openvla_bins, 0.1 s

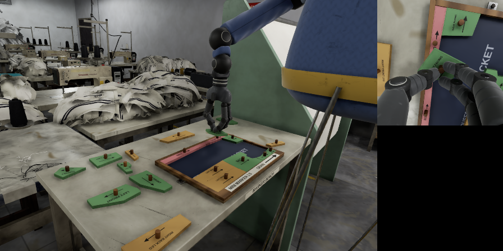R 117 4 1011, -5 94 33, 80 24 -55, 1, tips 0 -12 177, 15 14 179, -15 8 177. Base. Camera 427, 5 -94 -33

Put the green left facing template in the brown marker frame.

134 128 129 129 114 123 0 128 128 128 128 128 128 128 128 128 128 128 128
